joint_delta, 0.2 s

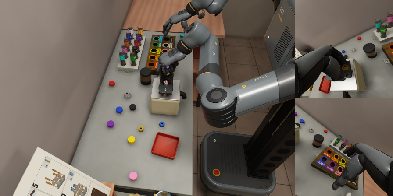R joints 42 99 -65 140 38 -51 78, 489 -260 996, 1 0 -100, 100 -1 1, 96, tips 17 -13 122, 29 106 123, 6 107 125, -18 107 121. L joints 64 37 -77 118 35 -101 112, 512 0 976, 0 -1 -100, -93 -37 0, 16, tips 16 -28 123, 25 -61 124, 6 -60 124, -14 -43 57. Torso joints 702. Base. Camera 472 717 1642, 12 -64 -76, -99 -16 -2

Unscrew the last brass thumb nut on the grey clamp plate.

R500500500499500501499500 L503499496497500506486485t502491498i500504499m500504499r500500500 B500500500
